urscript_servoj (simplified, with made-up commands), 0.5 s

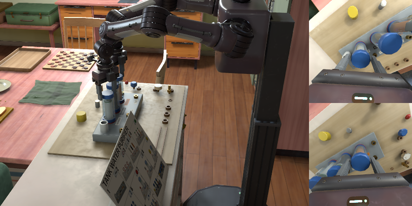R joints 98 4 -109 55 -79 16 167, 592 -39 182, 0 0 -100, -42 -91 0, 62. L joints 108 16 -127 71 -65 27 -71, 593 141 182, 0 0 -100, -59 -81 0, 67. Torso joints 838. Base. Camera 179 1505 922, 13 -86 -49, -99 -15 0
right: servoj([1.7035, 0.0661, -1.9011, 0.9673, -1.3762, 0.2866, 2.9130])
right: rq_move(112)
left: servoj([1.8919, 0.2797, -2.2181, 1.2406, -1.1279, 0.4626, -1.2365])
left: rq_move(99)
set_torso([0.838])
set_base([0.000, 0.000, 0.0000])

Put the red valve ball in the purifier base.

right: servoj([1.7204, 0.0670, -1.8905, 0.9699, -1.3953, 0.2941, 2.9238])
right: rq_move(104)
left: servoj([1.9201, 0.2840, -2.2116, 1.2520, -1.1484, 0.4783, -1.2421])
left: rq_move(101)
set_base([0.000, 0.000, -0.0003])
